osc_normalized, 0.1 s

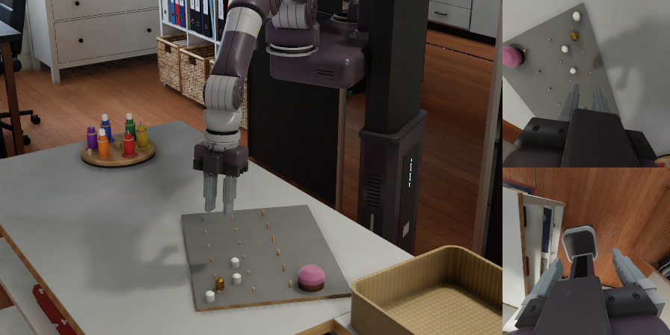R 326 -123 217, 0 0 -100, 0 -100 0, 94. L -66 736 127, 0 12 -99, 99 12 1, 28. Base. Camera -808 1870 789, 47 -79 -39, -86 -50 -1

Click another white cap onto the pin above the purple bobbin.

[0.000, 0.000, 0.000, 0.000, 0.000, 0.000, -1.00, -0.069, 0.018, -0.066, 0.007, -0.001, 0.014, 0.41, 0.000, 0.000, 0.000]
